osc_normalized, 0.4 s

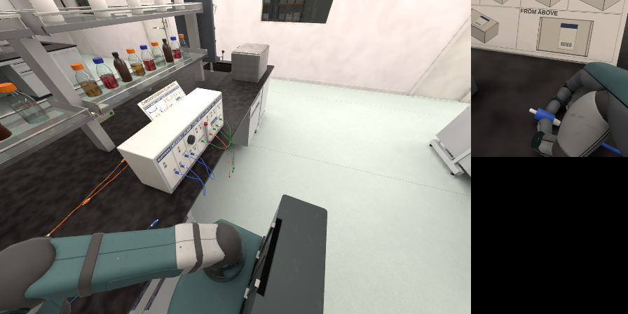R 529 462 809, -1 64 -77, 100 2 0, 3, tips 19 33 107, 18 57 108, 7 45 63. Base. Head -66 46. Camera -27 99 1559, 29 -64 -72, -91 -41 0

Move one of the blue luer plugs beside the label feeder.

[0.000, -0.002, -0.004, 0.000, 0.000, 0.000, 0.71, -0.006, -0.034, -0.002, -0.008, 0.059, -0.005, 0.000, -0.010, 0.042, 0.000, 0.000, 0.000, 0.000, 0.000]
